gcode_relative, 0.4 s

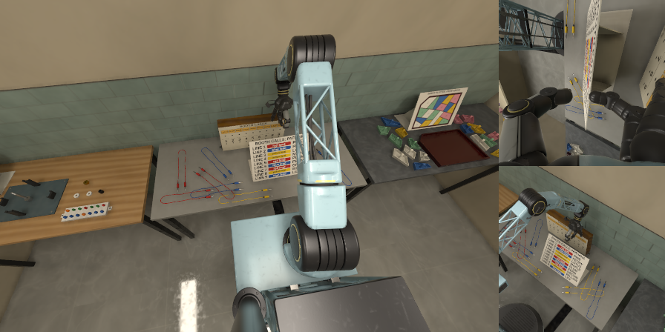R 745 -118 346, -47 -2 -88, 88 5 -47, 27, tips 0 -28 158, 30 125 157, 0 22 160, -30 125 157. Base. Camera 8 193 1137, 52 -8 -85, -14 -99 0

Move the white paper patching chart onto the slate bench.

G91 G1 X0.5 Y0.2 Z-36.6 A0.0 B0.0 C0.0 S22.2
M100 (thumb) 0.0 1.5 0.9
M100 (index) 0.0 1.5 -2.2
M100 (middle) 0.0 3.3 1.5
M100 (ring) 0.0 1.5 -2.3
